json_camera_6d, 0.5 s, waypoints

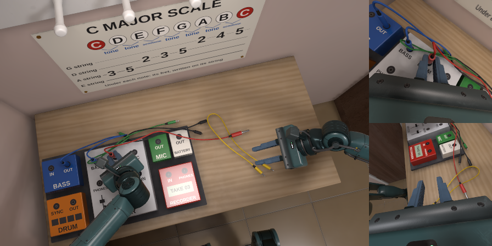R 212 93 888, -78 30 55, -16 -95 28, 28. L -215 103 947, -44 -33 83, 77 -62 16, 13. Base. Camera 1039, -1 -27 -96
{"right": {"position": [0.212, 0.093, 0.888], "rotation": [-0.603, -0.134, -0.786, -0.159, -0.946, 0.283], "gripper": 0.028}, "left": {"position": [-0.215, 0.103, 0.947], "rotation": [-0.465, -0.710, -0.529, 0.769, -0.620, 0.157], "gripper": 0.013}, "base": [0.000, 0.000, 0.000]}

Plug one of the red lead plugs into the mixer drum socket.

{"right": {"position": [0.211, 0.092, 0.888], "rotation": [-0.607, -0.137, -0.783, -0.156, -0.945, 0.287], "gripper": 0.028}, "left": {"position": [-0.215, 0.112, 0.973], "rotation": [-0.472, -0.719, -0.510, 0.769, -0.619, 0.159], "gripper": 0.000}, "base": [0.000, -0.001, 0.000]}
